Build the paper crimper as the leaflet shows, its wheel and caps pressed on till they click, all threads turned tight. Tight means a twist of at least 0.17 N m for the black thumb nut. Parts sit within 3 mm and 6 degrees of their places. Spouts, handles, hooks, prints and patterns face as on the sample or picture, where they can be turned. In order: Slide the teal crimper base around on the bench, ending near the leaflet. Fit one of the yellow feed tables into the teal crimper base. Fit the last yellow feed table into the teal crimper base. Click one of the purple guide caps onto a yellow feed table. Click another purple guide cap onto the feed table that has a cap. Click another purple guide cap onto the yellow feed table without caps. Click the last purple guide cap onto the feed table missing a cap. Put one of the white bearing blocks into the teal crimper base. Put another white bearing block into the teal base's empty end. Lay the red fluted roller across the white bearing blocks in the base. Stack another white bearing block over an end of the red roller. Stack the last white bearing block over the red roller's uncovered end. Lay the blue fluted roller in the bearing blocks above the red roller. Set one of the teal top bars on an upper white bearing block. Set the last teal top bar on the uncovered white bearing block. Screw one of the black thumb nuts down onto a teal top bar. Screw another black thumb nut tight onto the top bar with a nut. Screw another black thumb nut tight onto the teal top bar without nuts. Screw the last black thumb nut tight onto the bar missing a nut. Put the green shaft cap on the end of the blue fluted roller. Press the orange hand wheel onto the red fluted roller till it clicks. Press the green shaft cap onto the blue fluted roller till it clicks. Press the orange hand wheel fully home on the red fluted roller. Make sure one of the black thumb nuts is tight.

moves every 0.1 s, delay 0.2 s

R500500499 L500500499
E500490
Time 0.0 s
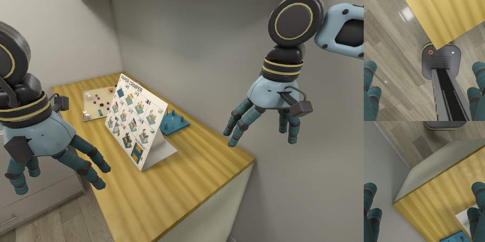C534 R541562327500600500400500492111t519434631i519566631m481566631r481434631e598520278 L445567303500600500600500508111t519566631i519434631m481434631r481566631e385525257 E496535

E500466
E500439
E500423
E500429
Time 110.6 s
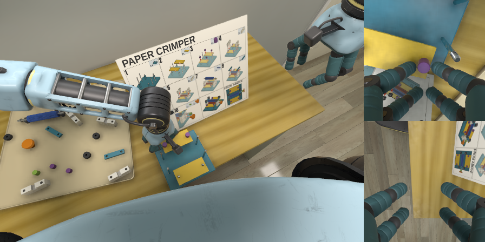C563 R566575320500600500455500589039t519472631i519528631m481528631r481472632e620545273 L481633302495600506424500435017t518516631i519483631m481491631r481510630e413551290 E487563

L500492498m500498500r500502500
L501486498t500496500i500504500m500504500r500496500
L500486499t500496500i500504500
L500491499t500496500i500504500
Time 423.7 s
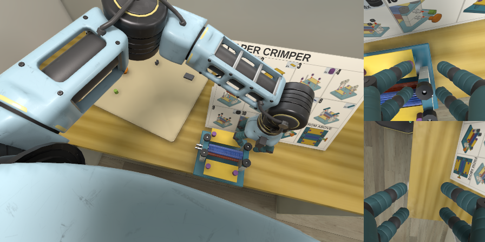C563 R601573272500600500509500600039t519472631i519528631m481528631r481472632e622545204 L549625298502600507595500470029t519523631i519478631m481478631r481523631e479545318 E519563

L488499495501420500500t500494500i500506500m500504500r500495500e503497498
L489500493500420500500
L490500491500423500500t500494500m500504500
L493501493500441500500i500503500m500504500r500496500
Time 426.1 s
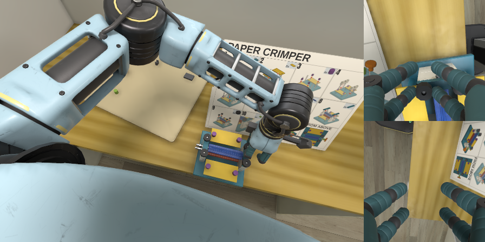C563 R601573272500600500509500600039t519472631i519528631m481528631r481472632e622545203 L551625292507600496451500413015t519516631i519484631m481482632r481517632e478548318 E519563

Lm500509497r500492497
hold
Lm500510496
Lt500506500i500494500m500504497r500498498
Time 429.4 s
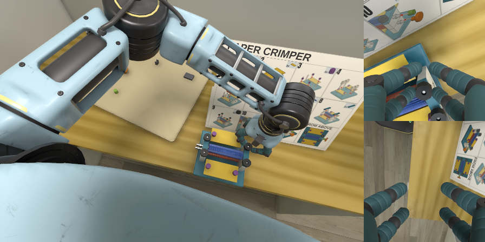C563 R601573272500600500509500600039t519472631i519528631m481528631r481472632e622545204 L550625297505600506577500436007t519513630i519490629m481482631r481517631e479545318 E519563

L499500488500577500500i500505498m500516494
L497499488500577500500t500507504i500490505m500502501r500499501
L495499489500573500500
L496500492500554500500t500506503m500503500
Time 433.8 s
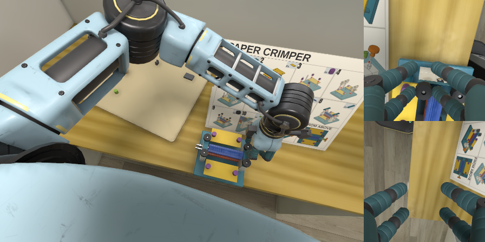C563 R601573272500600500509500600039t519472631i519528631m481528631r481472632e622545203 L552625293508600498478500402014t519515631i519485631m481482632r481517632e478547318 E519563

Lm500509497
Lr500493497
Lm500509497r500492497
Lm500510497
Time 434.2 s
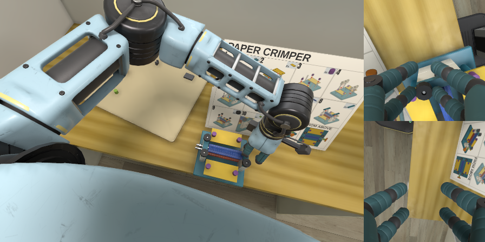C563 R601573272500600500509500600039t519472631i519528631m481528631r481472632e622545203 L551625291507600496444500417014t519515631i519485631m481482632r481517632e478548318 E519563

hold
Lr500491497
Lm500511497
Lr500490497
Lm500511496
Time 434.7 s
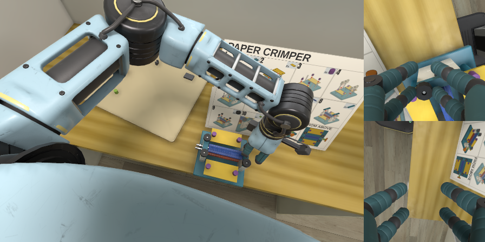C563 R601573272500600500509500600039t519472631i519528631m481528631r481472632e622545203 L551625291507600495443500418014t519515631i519485631m481483632r481517632e478548318 E519563

Lr500490496
Lm500512496r500489496
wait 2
Lm500513496
Lr500488496
Lm500513495
hold
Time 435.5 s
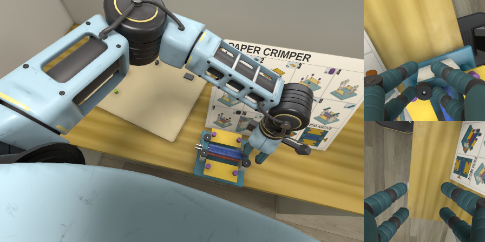C563 R601573272500600500509500600039t519472631i519528631m481528631r481472632e622545203 L551625291507600495443500418014t519515631i519485631m481483632r481517631e478548318 E519563

Lm500514495r500487496
Lr500487495
hold
Lm500514495r500486495
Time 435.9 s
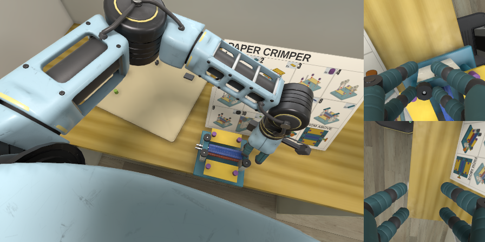C563 R601573272500600500509500600039t519472631i519528631m481528631r481472632e622545203 L551625291507600495443500418014t519515631i519485631m481483631r481517631e478548318 E519563

Lt500503500i500498500m500512495r500488495
Lt500507500i500493500m500507496r500494496
Lt500507500m500506496r500495496
Lm500505496r500496497
Lm500504497r500496498
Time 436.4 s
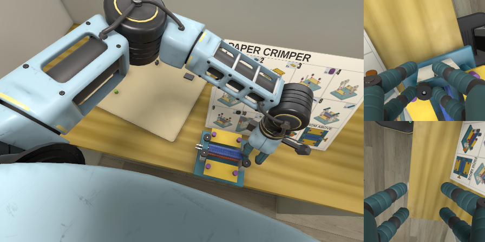C563 R601573272500600500509500600039t519472631i519528631m481528631r481472632e622545203 L551625291507600495443500418019t519518631i519483631m481483631r481517631e478548318 E519563

Lr500497498
L499498499m500503498r500498499
L499493499m500502499r500499499
L498486499500499500500
L487485504501486503500m500501500r500501500
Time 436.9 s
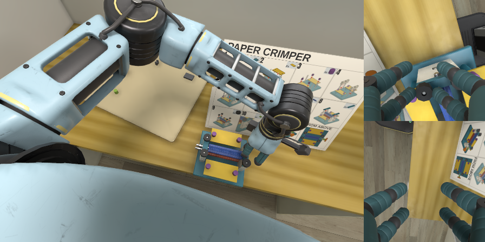C563 R601573272500600500509500600039t519472631i519528631m481528631r481472632e622545203 L551625291507600495443500418029t519523631i519478631m481482629r481518630e478548318 E519563

L472490511503468507500m500498501r500503501e488484506
L469496511504452511500m500495502r500504502e493485503
L477498506504445514500r500504502
L489502500503455512500
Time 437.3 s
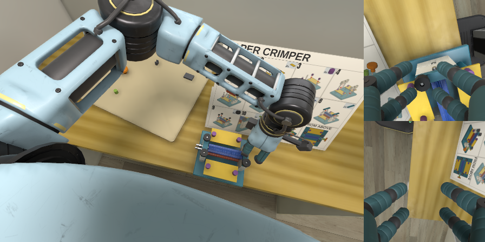C563 R601573272500600500509500600039t519472631i519528631m481528631r481472632e621545204 L548622292505600497453499412029t519523631i519478631m481482629r481519629e476546319 E519563

L496507497502471508500
L498510497
L498510498
L498507499
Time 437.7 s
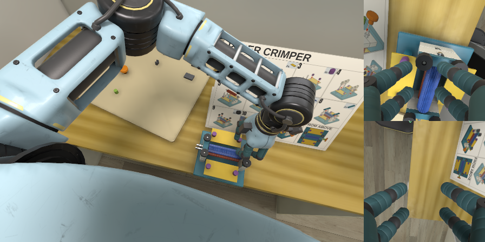C563 R601573272500600500509500600039t519472631i519528631m481528631r481472632e622545203 L543622294494600499498499400029t519523631i519478631m481478631r481522631e478543318 E519563

L499504500500500500500
L499501500
hold
hold
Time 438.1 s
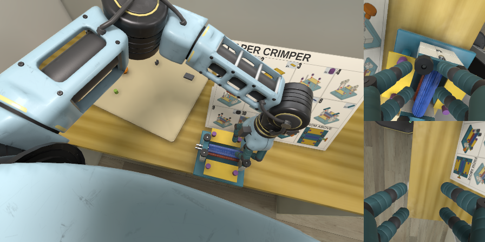C563 R601573272500600500509500600039t519472631i519528631m481528631r481472632e622545204 L543625293492600499506500400029t519523631i519478631m481478631r481522631e479545317 E519563

hold
L499500499500499500500t500498500i500503500m500502500r500497500
L499500499500497500500t500490500i500509500m500509500r500491500
L499500498500495500500t500491497i500514495m500513496r500486495
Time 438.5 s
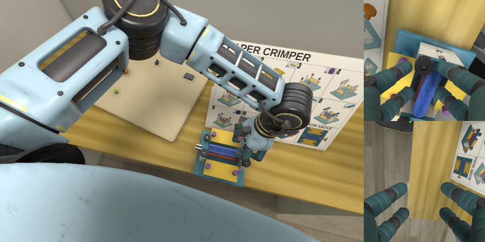C563 R601573272500600500509500600039t519472631i519528631m481528631r481472632e622545204 L543625294491600499505500400029t519523631i519478631m481478631r481522631e479545318 E519563

L499500498500495500500t500496500i500501500m500503500r500496500
L499500499500497500500t500501500m500503501r500496501
L499500500500504500500r500499502
L499500503500523499500m500503501r500497501
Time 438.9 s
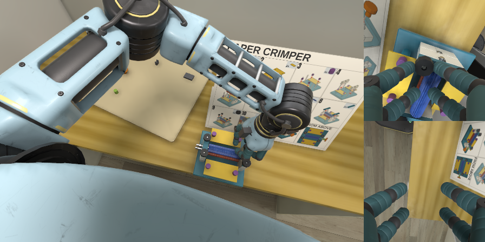C563 R601573272500600500509500600039t519472631i519528631m481528631r481472632e622545204 L543625293491600499510500400021t519518631i519481631m481487629r481513630e479545317 E519563

L499500506500544499500t500490497i500514495m500511495r500489495
L501499508500560500500t500477490i500533483m500528483r500471482
L502499509500567500500t500468481i500546467m500539467r500460466
L505499508500570500500t500467479i500546464m500536468r500463467
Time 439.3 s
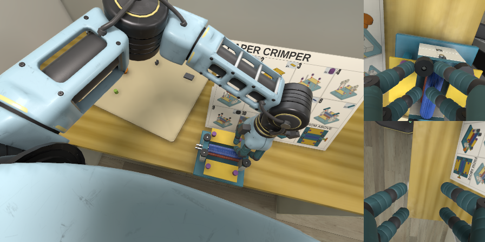C563 R601573272500600500509500600039t519472631i519528631m481528631r481472632e622545204 L543625295492600501484500401018t519517631i519482631m481493629r481507629e479545318 E519563

L506499507500571500500i500546463m500536468
L508499506500571500500r500464467
L508499504500567500500
L507498502500550500500
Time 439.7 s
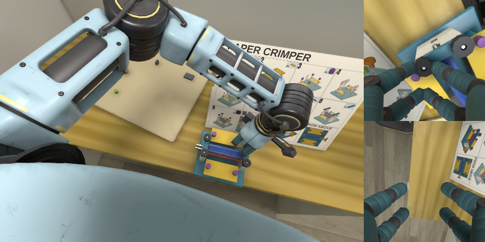C563 R601573272500600500509500600039t519472631i519528631m481528631r481472632e622545204 L545625297495600506422500438015t519515630i519484631m481495627r481504628e479545317 E519563

hold
hold
hold
hold
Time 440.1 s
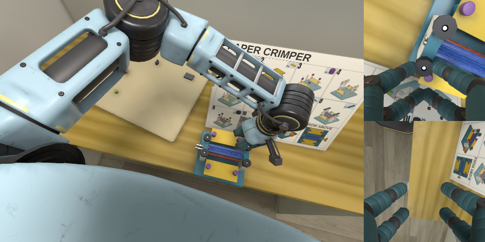C563 R601573272500600500509500600039t519472631i519528631m481528631r481472632e622545203 L547625298498600508401500484015t520515630i519484631m481495627r481504628e479545317 E519563

hold
Lt499475486i500538475m500529478r500470477
Lt500491496i500515494m500511494r500489494
Lt500501500i500499500m500499500r500501500
L499499499t500503500i500497500m500497500r500503500
Lt500504500i500495500m500496500r500505500
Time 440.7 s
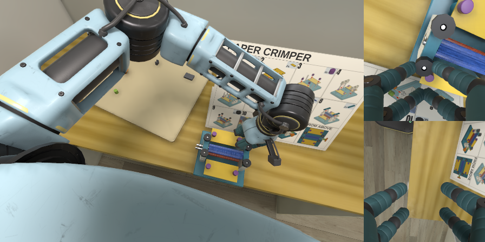C563 R601573272500600500509500600039t519472631i519528631m481528631r481472632e622545203 L547625298498600509401500487016t520516630i519484631m481494628r481504628e479545317 E519563

Lt499505500i500493500m500489501r500512501
Lt499506500i500496500m500488502r500513502
Lt499502500m500490502r500511502
L498499499500497500500t499499501m500493502r500507502
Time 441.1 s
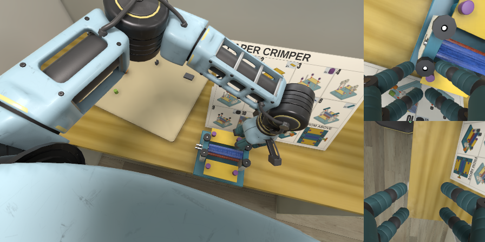C563 R601573272500600500509500600039t519472631i519528631m481528631r481472632e622545204 L547625298499600508401500486026t520521630i519479631m481489628r481510628e479545318 E519563

L496499499500482500500
L493498497500463500500
L491498496500448499500
L490499495500440499500r500501500e500497500
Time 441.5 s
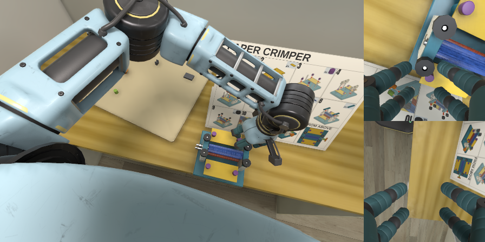C563 R601573272500600500509500600039t519472631i519528631m481528631r481472632e622545204 L547625298498600508402500482029t519523631i519477631m481479630r481521631e479545317 E519563

L491500494500437500500
L493500493500440500500
L495500494500455500500
hold
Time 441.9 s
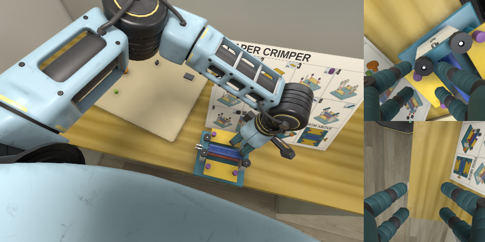C563 R601573272500600500509500600039t519472631i519528631m481528631r481472632e622545203 L544625297494600506428500431029t518522631i519477631m481478631r481522631e479545318 E519563

hold
L498500499500496500500
hold
hold
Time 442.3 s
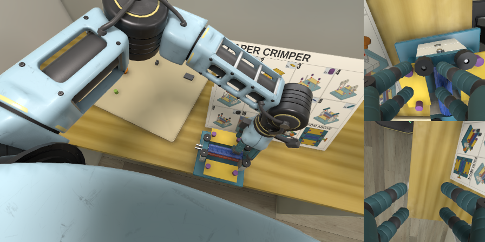C563 R601574272500600500509500600039t519472631i519528631m481528631r481472632e622545203 L543625296492600503459500409029t518522631i519477631m481478631r481522631e479545318 E519563

hold
L499499499500499500500t500493500i500505500m500505500r500494500
L499499499500497500500t500488500i500511500m500511500r500488500
L499499499500495500500t500494500i500511500
L499499499500495500500t500500499i500501500m500504500r500495500
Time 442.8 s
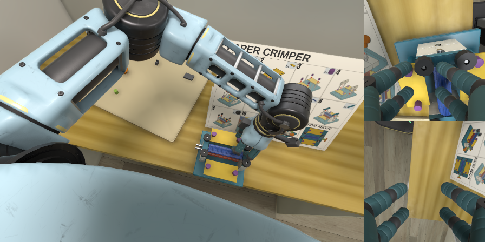C563 R601574272500600500509500600039t519472631i519528631m481528631r481472632e622545203 L543625296492600503460500408026t518521631i519478631m481479631r481522631e479545318 E519563

L499500500500497500500t500496499i500503499
L499500500500504500500t500481492i500522490m500518491r500482490
L500500502500522500500t500469484i500539476m500535477r500465476
L502499504501537500500t501463476i500548462m500541465r500459464
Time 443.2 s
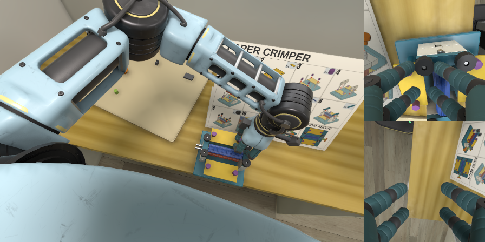C563 R601574272500600500509500600039t519472631i519528631m481528631r481472632e622545203 L543625296492600502464499407021t518518632i519481632m481487631r481512631e479545318 E519563

L502499505500535500500m500536468r500464468
Lm500535469
L501499501500511499500t499466478r500465469
hold
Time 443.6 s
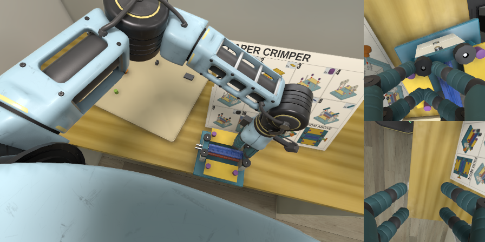C563 R601573272500600500509500600039t519472631i519528631m481528631r481472632e622545204 L544625297493600505440500420015t520514630i519483631m481495627r481504627e479545318 E519563

hold
hold
L501499501500511500500
L502499502500521500500
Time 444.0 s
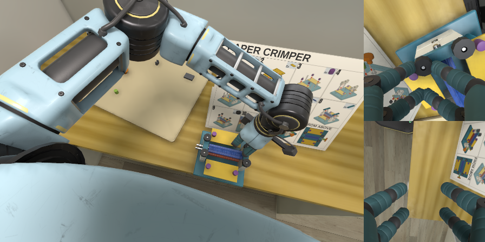C563 R601573272500600500509500600039t519472631i519528631m481528631r481472632e622545204 L544625297494600506433500426015t520514630i519483631m481495627r481504627e479545318 E519563

L503499502500521500500
hold
L501499500500507500500
hold
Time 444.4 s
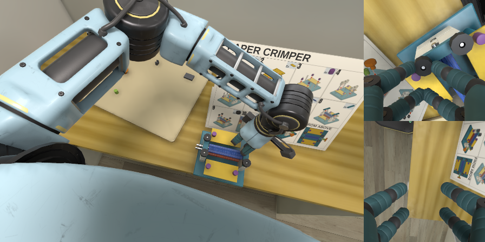C563 R601573272500600500509500600039t519472631i519528631m481528631r481472632e622545204 L544625297494600506425500434015t520514630i519483631m481495627r481504627e479545318 E519563

hold
hold
L502499501500518499500
L504499502499532499500i501547462
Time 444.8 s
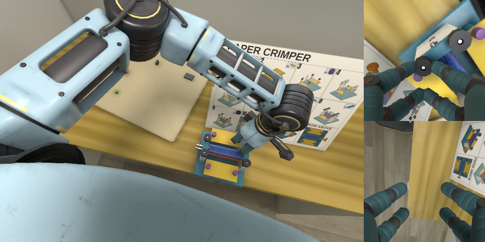C563 R601573272500600500509500600039t519472631i519528631m481528631r481472632e622545204 L545625298494600507419500441015t520514631i519483631m481495627r481504627e480545317 E519563

L505499502499532499500
L503499501500522500500t498466479i501547462
Li501547462
Li501547462
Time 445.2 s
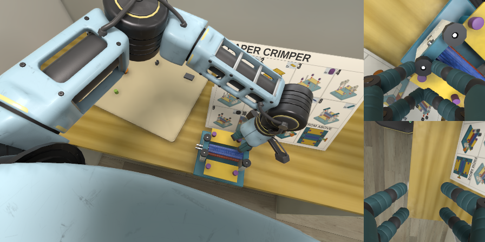C563 R601573272500600500509500600039t519472631i519528631m481528631r481472632e622545203 L546625298497600508408500461015t520514630i519483631m481495627r481504627e479545318 E519563

Li502547462
Li502547462
Lt499473485i502539474m500529478r500472478
Lt500490496i501515494m500511494r500489494
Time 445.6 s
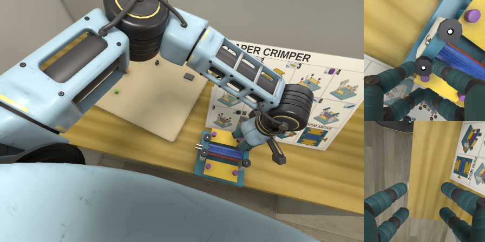C563 R601573272500600500509500600039t519472631i519528631m481528631r481472632e622545204 L546625298497600508405500469015t519514631i519483631m481495627r481504627e479545318 E519563

Lt500501500i500499500m500499500r500501500
Lt500503500i500497500m500497500r500503500
Lt499504500i500495500m500495500r500505500
Lt499507500i500492500m500489502r500512502
Lt499507500i500496500m500488503r500513503
L499499499t500503500i500499500m500489503r500512503
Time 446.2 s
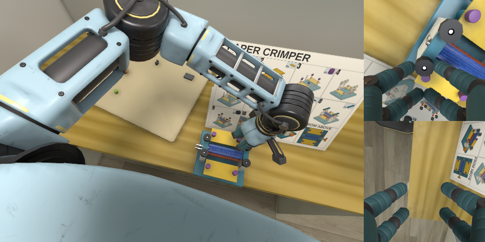C563 R601574272500600500509500600039t519472631i519528631m481528631r481472632e622545204 L546625298497600508405500469022t520518631i519480631m481491628r481507628e479545318 E519563

L499497499
L498486500499497499500t500499500
L495474501498493499500i500501500m500501500r500500501
L485467507496481498500t500496499i500507498m500507498r500493498
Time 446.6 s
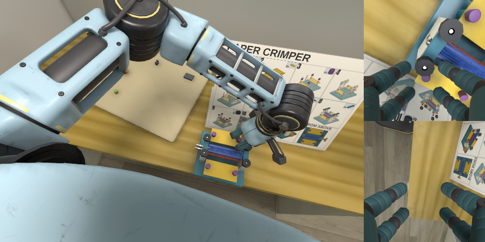C563 R601574272500600500509500600039t519472631i519528631m481528631r481472632e622545203 L546625298497600508405500469031t519524631i519476631m481479631r481520631e479545317 E519563

L474468513494469497500t500499500i500501500m500501500r500499500
L462478519492459495500t500499500m500498500r500502500
L455489523491455494500i500498501
L451499524492453492500e435497518
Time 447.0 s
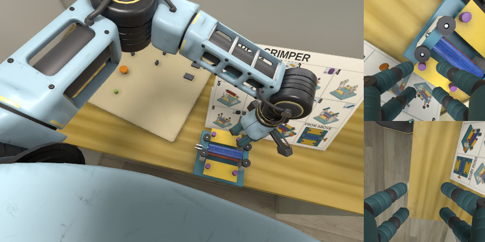C563 R601574272500600500509500600039t519472631i519528631m481528631r481472632e621545204 L544618299498600505409500459026t519522631i519479630m481482630r481519631e473541320 E519563

L450504524493452492500r500501500
L449507524494452491500
L449508523495452490500
L449508523496452490500
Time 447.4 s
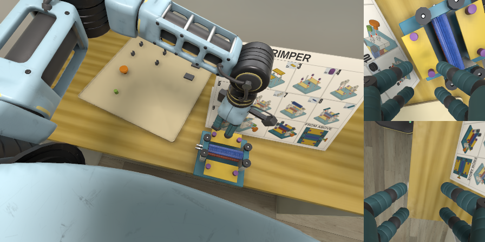C563 R601573272500600500509500600039t519472631i519528631m481528631r481472632e622545203 L530615307506600497442501418027t519522631i519478631m481479631r481522631e454540326 E519563

L449508523498452489500
L450508523499452489500
L450509522501452489500
L450509522502452490500
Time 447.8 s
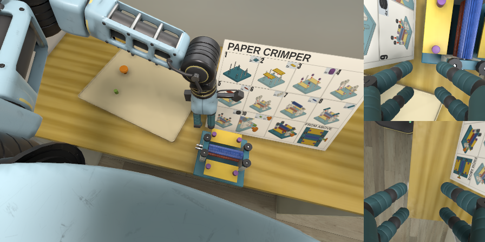C563 R601573272500600500509500600039t519472631i519528631m481528631r481472632e622545203 L515617315519598499490501400027t519522631i519478631m481478631r481522631e432541326 E519563

L451509522503452490500e443510474
L451509522505452491500e450510473
L451508522506452491500
L452508522508452492500
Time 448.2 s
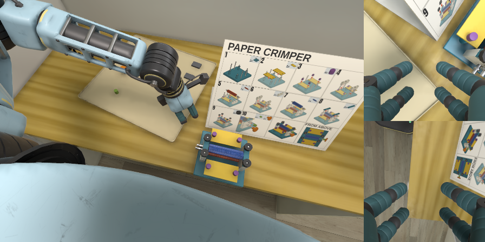C563 R601573272500600500509500600039t519472631i519528631m481528631r481472632e622545203 L502620321527596510535500406027t519522631i519478631m481478631r481522631e412544319 E519563

L452508522509452493500
L452509522510452494500
L452509522511452496500
L453509523511452497500
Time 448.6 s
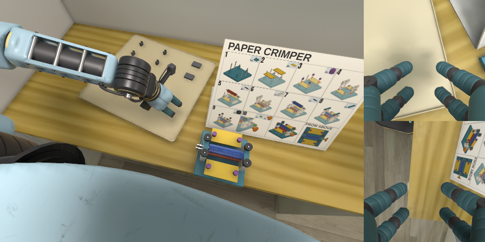C563 R601573272500600500509500600039t519472631i519528631m481528631r481472632e622545203 L485622330525591533580500440027t519522631i519478631m481478631r481522631e399548310 E519563

L453509523512452499500e500507500
L454508524512452500500
L454508524512452502500
L454509524512452503500
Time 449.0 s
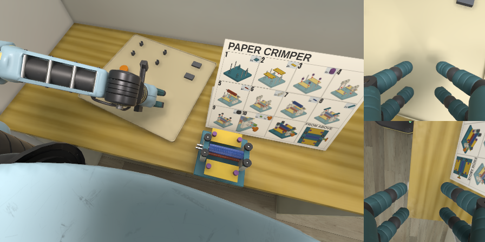C563 R601573272500600500509500600039t519472631i519528631m481528631r481472632e622545204 L470625337507586551599500487027t519522631i519478631m481478631r481522631e394552306 E519563

L454509525511451504500
L454509525511451506500
L454509525510451507500
L454508525509452509500e524507518
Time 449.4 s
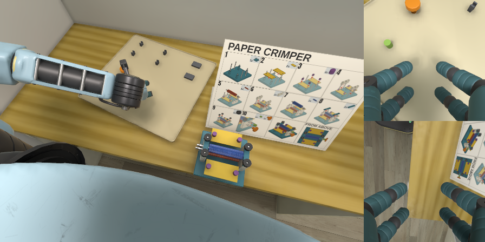C563 R601573272500600500509500600039t519472631i519528631m481528631r481472632e622545203 L455628345477579557593500537027t519522631i519478631m481478631r481522631e397554309 E519563

L455508525508452509500
L458507524506454510500
L463507522505459509500
L474505515503471507500
